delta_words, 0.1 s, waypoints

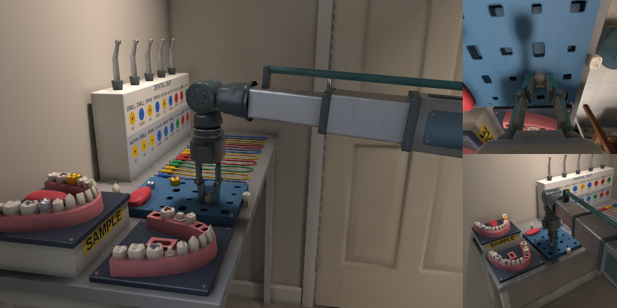R -55 351 820, 0 100 0, 98 0 -20, 22. Base. Camera 1241, 0 30 96, 100 1 0

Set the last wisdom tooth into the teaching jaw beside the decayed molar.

R up 17 tipaway 0 close 1 B499500500
